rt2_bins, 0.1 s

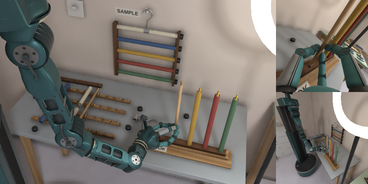R 552 44 828, 99 16 3, 16 -99 0, 14, tips 0 -15 156, 14 8 153, -14 8 152. Base. Camera 139 -746 1759, 23 73 -64, 96 -29 2

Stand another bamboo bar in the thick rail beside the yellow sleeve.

0 128 129 126 128 128 128 255 128 128 128 128 128 128 128 128 128 128 128 128
